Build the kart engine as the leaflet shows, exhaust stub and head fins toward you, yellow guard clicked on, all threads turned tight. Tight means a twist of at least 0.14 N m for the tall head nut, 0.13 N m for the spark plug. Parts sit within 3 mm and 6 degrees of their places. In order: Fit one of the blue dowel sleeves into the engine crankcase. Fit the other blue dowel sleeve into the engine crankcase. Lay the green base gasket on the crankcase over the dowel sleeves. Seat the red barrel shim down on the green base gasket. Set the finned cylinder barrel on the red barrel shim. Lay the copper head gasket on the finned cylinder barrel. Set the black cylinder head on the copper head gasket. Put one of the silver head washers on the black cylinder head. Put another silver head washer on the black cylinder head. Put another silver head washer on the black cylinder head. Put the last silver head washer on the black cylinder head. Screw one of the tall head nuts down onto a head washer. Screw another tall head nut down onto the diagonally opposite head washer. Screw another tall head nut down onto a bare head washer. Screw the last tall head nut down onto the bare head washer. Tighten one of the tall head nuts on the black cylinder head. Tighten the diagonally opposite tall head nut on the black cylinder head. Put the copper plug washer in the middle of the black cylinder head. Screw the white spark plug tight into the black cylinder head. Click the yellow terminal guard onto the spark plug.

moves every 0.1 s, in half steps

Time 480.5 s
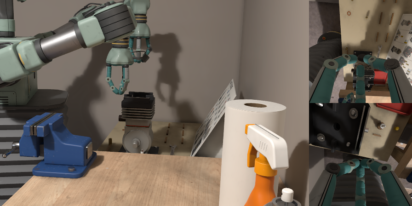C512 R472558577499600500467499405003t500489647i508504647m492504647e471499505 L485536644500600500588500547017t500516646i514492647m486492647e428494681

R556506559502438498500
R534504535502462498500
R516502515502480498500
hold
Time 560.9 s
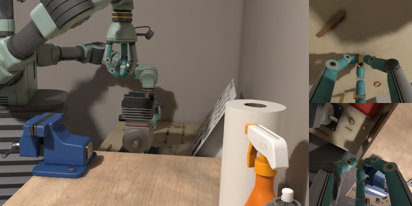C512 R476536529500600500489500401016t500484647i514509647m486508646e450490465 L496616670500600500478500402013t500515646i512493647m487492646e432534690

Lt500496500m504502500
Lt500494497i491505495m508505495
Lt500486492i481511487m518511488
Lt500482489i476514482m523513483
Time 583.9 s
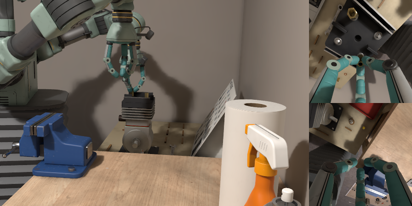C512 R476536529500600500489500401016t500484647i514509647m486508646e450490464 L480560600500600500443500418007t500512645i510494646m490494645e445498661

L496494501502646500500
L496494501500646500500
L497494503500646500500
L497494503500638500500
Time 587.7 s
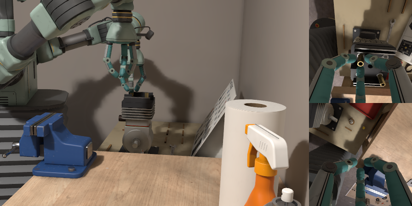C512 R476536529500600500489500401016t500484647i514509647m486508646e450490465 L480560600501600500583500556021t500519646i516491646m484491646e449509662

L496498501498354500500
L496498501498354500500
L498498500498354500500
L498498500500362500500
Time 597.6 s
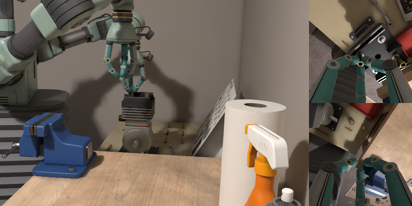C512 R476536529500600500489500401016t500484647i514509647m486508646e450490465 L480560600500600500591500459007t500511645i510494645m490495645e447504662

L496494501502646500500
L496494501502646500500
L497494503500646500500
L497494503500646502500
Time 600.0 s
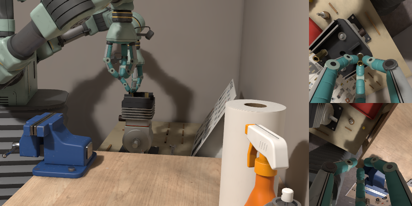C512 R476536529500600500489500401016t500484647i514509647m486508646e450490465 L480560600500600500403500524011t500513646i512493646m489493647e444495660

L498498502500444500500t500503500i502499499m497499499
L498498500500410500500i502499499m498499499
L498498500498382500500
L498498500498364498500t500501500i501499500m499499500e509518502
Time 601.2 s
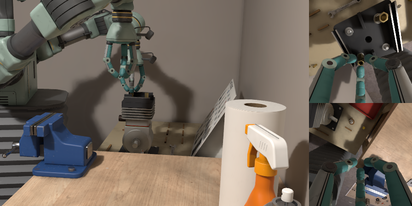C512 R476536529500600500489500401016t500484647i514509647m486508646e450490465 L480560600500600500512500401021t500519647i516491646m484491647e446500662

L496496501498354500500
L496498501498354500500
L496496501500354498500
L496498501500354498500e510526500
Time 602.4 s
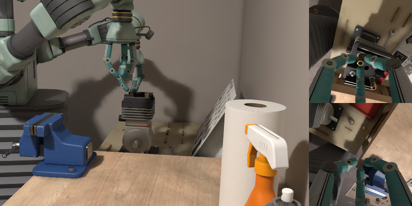C512 R476536529500600500489500401016t500484647i514509647m486508646e450490465 L480560600500600500563500578022t500519647i516490646m484491647e449509662

L498498500498354500500
L496498501498354500500
L496498501498378500500
L498498500500420498500
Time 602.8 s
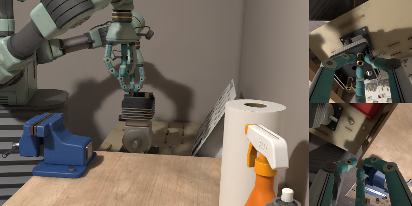C512 R476536529500600500489500401016t500484647i514509647m486508646e450490465 L480560600500600500492500600022t500519647i516490646m484491647e450513662

hold
L498498500500486500500
hold
hold
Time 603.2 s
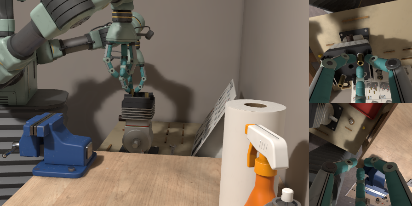C512 R476536529500600500489500401016t500484647i514509647m486508646e450490465 L480560600500600500475500597022t500519647i516490646m484491647e451514662

L497498503500504500500t500496500i497502500m503502500
L497498503500508500500t500495500m504503500
L496498501500522500500t500495500i497502500m504503500
L496498501500540500500t500496500i496502500m504502500
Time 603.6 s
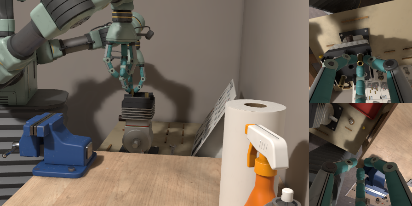C512 R476536529500600500489500401016t500484647i514509647m486508646e450490465 L480560600500600500478500598014t500514647i513492646m487493647e450514662

L496498501500574500500t500499500i500501500m501500500
L498498500500604500500t500493496i492505495m510505494
L498498500500628500500t500491495i489506493m513507492
L498498500500640500500t500491495i490506494
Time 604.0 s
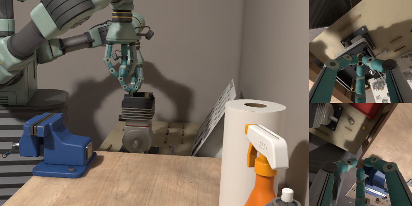C512 R476536529500600500489500401016t500484647i514509647m486508646e450490465 L480560600500600500524500597009t500512646i511494645m489494646e450511662

L496496501500644500500t500489494i488507493m514508491e494480499
L496496501500646500500t500486492i484509490m518510488
L496496501500646500500t500484491i481511488m521512486
L496496501502646500500t500482489i479512485m523513483
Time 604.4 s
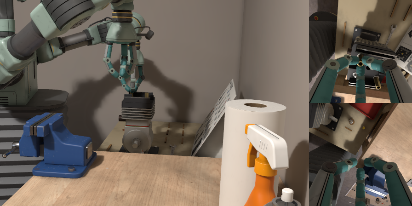C512 R476536529500600500489500401016t500484647i514509647m486508646e450490465 L480560600500600500585500552008t500512646i510494645m489494645e448508663

L496496501502646500500t500480488i477513483m526514481
L496496501502646500500m525514481
L496494501500646500500
L497494503500646500500m524514482
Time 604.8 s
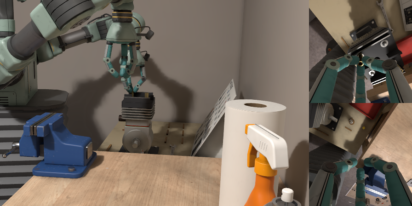C512 R476536529500600500489500401016t500484647i514509647m486508646e450490465 L480560600500600500597500477007t500512645i510495645m490494645e447504662

L497496503500646500500
L496494501500646500500
L496494501500646500500i477512484
L496494501500644500500
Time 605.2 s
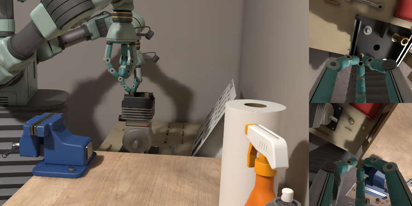C512 R476536529500600500489500401016t500484647i514509647m486508646e450490465 L480560600500600500553500415007t500512645i510495645m490495645e446501662

L496494501500646500500
L497494503502646500500
L497494503502646500500
L497494503502646500500
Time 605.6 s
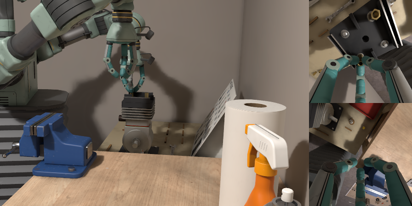C512 R476536529500600500489500401016t500484647i514509647m486508646e450490465 L480560600500600500478500402007t500511645i510495645m490494645e445499661

L497494503500646500500t500481488i478511484m523514483
L497494503500646500500
L497494503500646500500
L497494503502644500500
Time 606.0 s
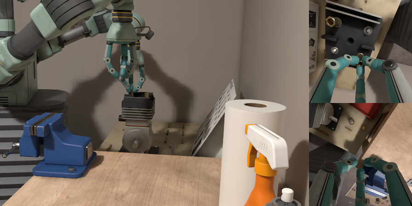C512 R476536529500600500489500401016t500484647i514509647m486508646e450490465 L480560600500600500416500446007t500511645i510494645m490494645e445497661

L496494501502646500500
L497494503502638500500i477512484m523515482
L497494503500602500500
L497494503500560500500t500486493i483509490m518511488
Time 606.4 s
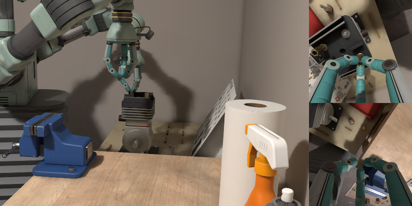C512 R476536528500600500489500401016t500484647i514509647m486508646e450490465 L480561600500600500401500516007t500511645i510494645m490494645e444495661

Lt500485491i482510488m519512486
Lt500483490i479511486m522513484
Lt500481489i477513484m524514482
Lt500482489i478512484m523514482
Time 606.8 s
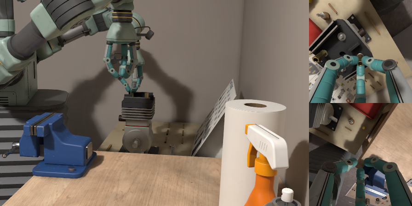C512 R476536528500600500489500401016t500484647i514509647m486508646e450490465 L480560600500600500404500526007t500511645i510493645m490494646e444495661

L498494502500498500500t500491495i488507493m512508492
L498494502500494500500t500501500i500500501m501500500
L498494502500484500500t500502500i501499500m499499500
L497494503500472500500t500502500i502498500m498499500
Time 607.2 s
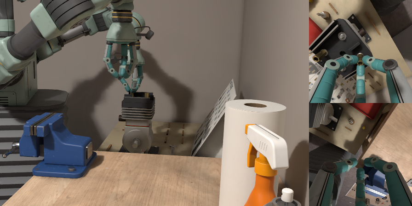C512 R476536529500600500489500401016t500484647i514509647m486508646e450490465 L480560600500600500403500524011t500513646i512493646m488494646e444495661

L496496501500446500500t500503500i502498499m497499500
L496498501500414500500
L498498500500386500500m498499500
L498498500500370500500t500501500i501500500m498499500
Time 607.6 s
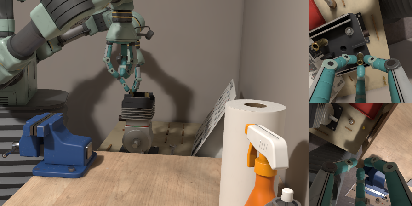C512 R476536529500600500489500401016t500484647i514509647m486508646e450490465 L480560600500600500401500487017t500516646i514491645m486493646e444495660

L498498500498362500500t500502500i502500501m498498500e509520502
L496498501498360498500
L498498500500360498500t500502501i502499501
L497498503500360498500
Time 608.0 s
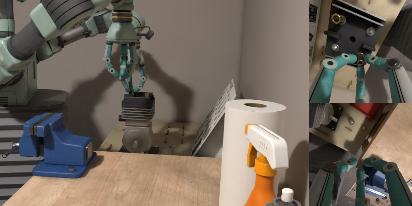C512 R476536529500600500489500401016t500484647i514509647m486508646e450490465 L480560600500600500436500424020t500518646i515491646m484491646e445498661

L498498500500360500500
L498498500500360498500
L496498501500360500500
L496498501500362498500
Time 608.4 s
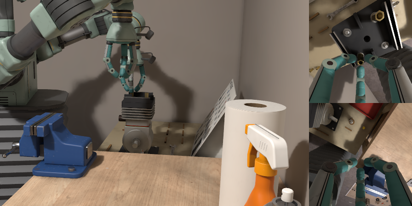C512 R476536529500600500489500401016t500484647i514509647m486508646e450490465 L480560600500600500505500400022t500519647i516491646m484491646e446499661

L496498501498384498500
L496498501498422500500
L498498502
L498496502500486500500
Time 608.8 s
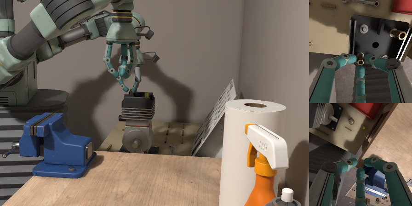C512 R476536529500600500489500401016t500484647i514509647m486508646e450490465 L480560600500600500553500415022t500519647i516491646m484491646e446501662

hold
hold
Lt500498500i498501500m502501500
Lt500495498i495503498m505503498
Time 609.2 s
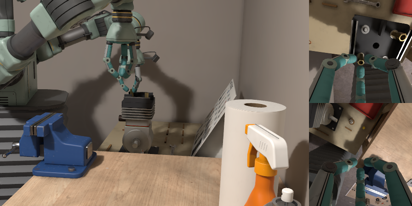C512 R476536529500600500489500401016t500484647i514509647m486508646e450490465 L480560600500600500554500416020t500518647i515491646m485491646e446501662

Lt500498500i499501500m502501500
Lt500495498i495503498m505503498
L498500500t500501501i501500501m499499501
L498504500i501499501
L498508500t500502501i502499501
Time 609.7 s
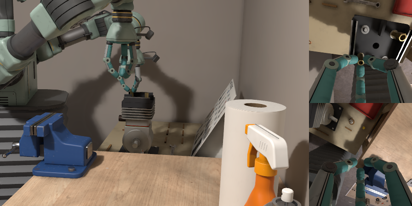C512 R476536529500600500489500401016t500484647i514509647m486508646e450490465 L480560600500600500554500416015t500516646i513492646m487492646e446501662

L496508501
hold
hold
hold
hold
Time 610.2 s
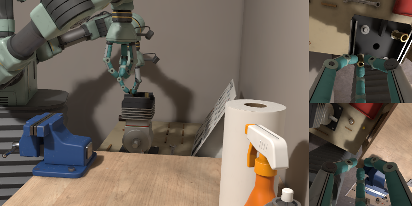C512 R476536529500600500489500401016t500484647i514509647m486508646e450490465 L480561600500600500554500416016t500517647i513492646m486492646e446502662

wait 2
Lt500497500i499500501m501501501
Lt500495500i497502501m504502501
Lt500495500i497502501m504503500
Lt500493497i492504496m508505496
Lt500485493i482510489m518510489
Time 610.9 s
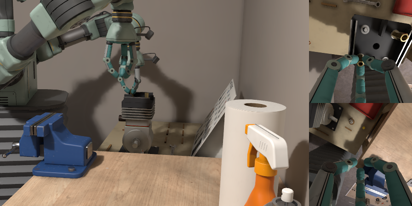C512 R476536529500600500489500401016t500484647i514509647m486508646e450490465 L480561600500600500554500416009t500512647i511494647m490494647e446502662

Lt500483491i480511486m520512486
Lt500487493i483509490m516509490
Lt500489494i486508492m513508492
Lt500490495i487507493m512508493
L498498502500502500500t500490495i488507493m510507494
L498498502500504500500t500490495
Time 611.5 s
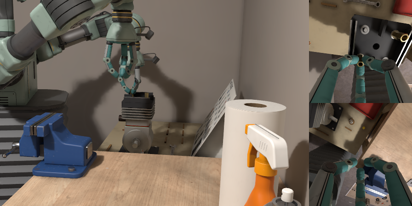C512 R476536529500600500489500401016t500484647i514509647m486508646e450490465 L480561600500600500554500416008t500512647i511494647m490494646e446502662

L498498502500514500500t500491496i489506494m509506495
L498498500500524500500i490506494
L496498501500538500500
L496498501500548500500t500492496i491506495m509505495
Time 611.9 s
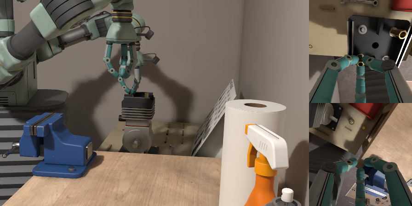C512 R476536529500600500489500401016t500484647i514509647m486508646e450490465 L480561600500600500545500411008t500512647i510493647m490494647e446501662

L496498501500558500500i492506495m508505495
L496498501500562500500m508504495
L496498501500564500500i493507496
L496498501500564500500t500491496i493509495m511503495
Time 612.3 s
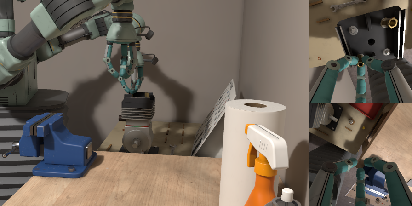C512 R476536529500600500489500401016t500484647i514509647m486508646e450490465 L480561600500600500515500401009t500512647i509492646m489495646e446500662

L496498501500564500500t500490495i492510494m513504494
L497498503502564500500i492511494
L497498503502564500500
L497498503500564500500m512503494
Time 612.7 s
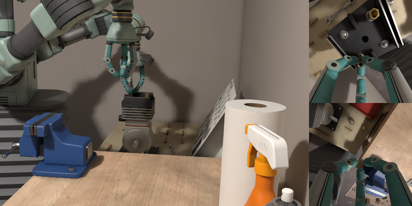C512 R476536529500600500489500401016t500484647i514509647m486508646e450490465 L480561600500600500481500402008t500512647i509492646m489496646e446499661

L496498501500564500500
L497498503500564500500i494511494m513502494
L497498503500564500500
L497498503500564500500
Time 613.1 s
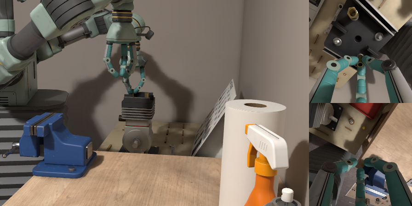C512 R476536529500600500489500401016t500484647i514509647m486508646e450490465 L480561600500600500449500414009t500512647i509492646m489496646e445498661

L497496503500550500500i494513494m514501494
Li493515494
Lt500489495i493516493
L500498500m512499495
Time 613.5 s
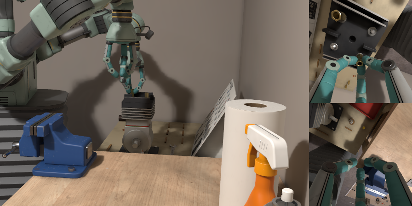C512 R476536529500600500489500401016t500484647i514509647m486508646e450490465 L480561600500600500432500427008t500512647i511491647m491497646e445498661

Lt500490495m511498496
Li493514493m510497496
L500498498500506500500t500491495i493513494
L500498498500520500500t500492496m509497497
L500498498500528500500i493514494m510497496
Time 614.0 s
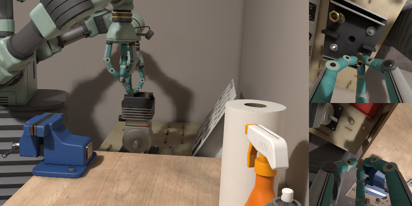C512 R476536529500600500489500401016t500484647i514509647m486508646e450490465 L480561600500600500428500430009t500512647i511491647m490496646e445498661

L500498498500526500500t500490495i492515493m511497495
Li492516493
Lm511501495
Lt500488494i492517492m507506496
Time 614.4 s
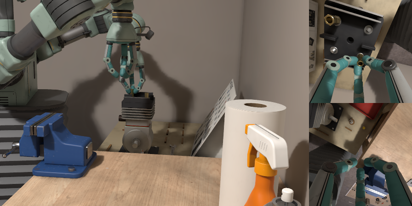C512 R476536529500600500489500401016t500484647i514509647m486508646e450490465 L480561600500600500422500437008t500513647i510491646m495491645e445497661

Lt500487493i491518491m506507496
hold
L497498497500512500500m505507497
L497498497500526500500
L497498497500528500500
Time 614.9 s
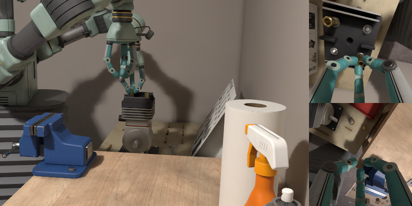C512 R476536529500600500489500401016t500484647i514509647m486508646e450490465 L480561600500600500418500443008t500513647i509491646m494492645e445497661

L497498497500522500500
Li492517492m505507496
hold
Lt500487494i493516493m504506497
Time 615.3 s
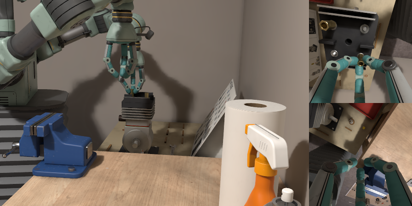C512 R476536529500600500489500401016t500484647i514509647m486508646e450490465 L480561600500600500414500449008t500513647i509491646m493493646e445497661

hold
L495498497500504500500
L495498497500518500500
L495498497500528500500i494515493m503507497
L495498497500526500500i494515494
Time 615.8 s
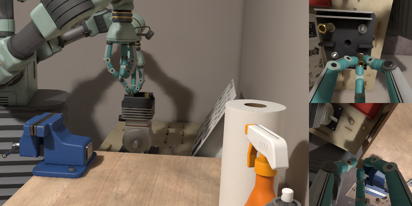C512 R476536529500600500489500401016t500484647i514509647m486508646e450490465 L480561600500600500410500457008t500513647i510493646m491493646e445497661

L494498499i494514494m503506498
Lt500488494i491509494m506507497
Li491506495m506508496
Lt500490495i491505495m506508496
Li492505496m504508497
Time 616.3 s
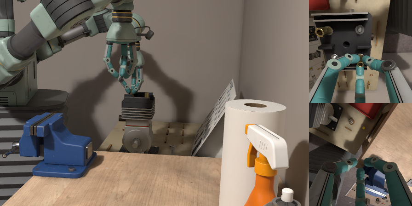C512 R476536528500600500489500401016t500484647i514509647m486508646e450490465 L480561600500600500408500461009t500512647i512496646m490493647e445497660

L496498501500510500500t500491495i492504496
L496498501500522500500i493504496
L497498503500532500500t500491496
L497498503500538500500t500492496
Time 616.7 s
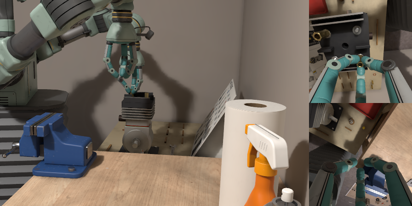C512 R476536529500600500489500401016t500484647i514509647m486508646e450490465 L480561600500600500404500472007t500510646i511496646m489495647e445496660

L498498502500540500500i492505496m506505496
L498498502500540500500
L498498502500540500500
L498498502500540500500t500495498i492504496m509503495
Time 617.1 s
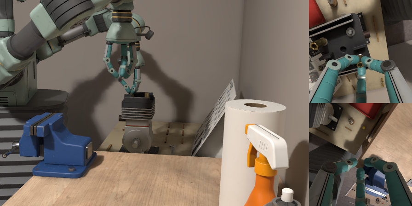C512 R476536528500600500489500401016t500484647i514509647m486508646e450490465 L480561600500600500400500493007t500509646i510495647m488496647e445496660

L498498502500532500500
L499498504t500495498m510502496
L499498504i493505496
Lt500495498m510501496
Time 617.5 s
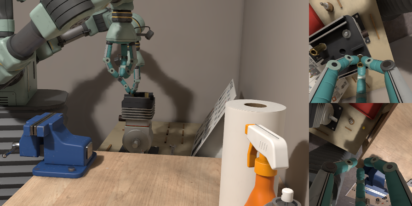C512 R476536528500600500489500401016t500484647i514509647m486508646e450490465 L480561600500600500400500504006t500510646i510494647m489496647e445496660

Lt500496498i494504496m508502496
Lt500497498i494503497m506501497
L498498502500506498500t500497499i495502498m505500498
L498498502500520500500t500496498i493503497m507501497
L498498502500528500500t500494497i490505495m510503496
